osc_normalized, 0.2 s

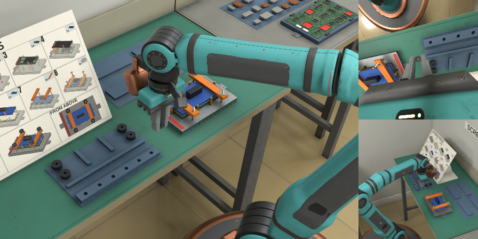R 325 178 71, 0 1 -100, -14 99 1, 16. Camera -451 742 984, 57 -46 -68, -58 -81 6

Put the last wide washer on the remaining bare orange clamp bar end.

[0.025, -0.278, 0.028, 0.000, 0.000, 0.000, 0.78]
